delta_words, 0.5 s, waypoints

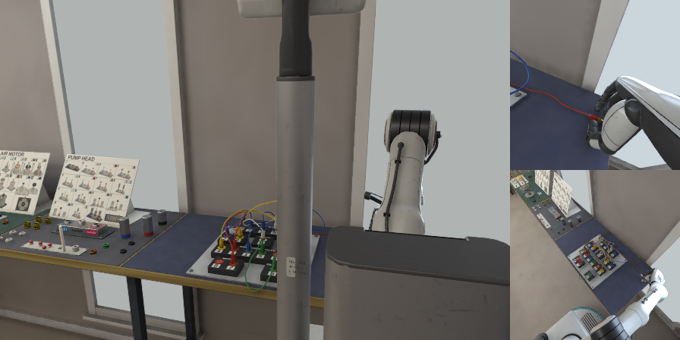R 421 620 1279, -30 95 13, 28 -5 96, 11, tips 24 44 155, 24 90 157, 9 62 105, -14 57 94, -30 55 85. Base. Camera 1477, -1 26 97, 100 2 0

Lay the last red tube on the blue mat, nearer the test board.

R left 1 down 8 tipaway 0 close 4t500504500i501494500m500501500r500500500l500500500 B500500500
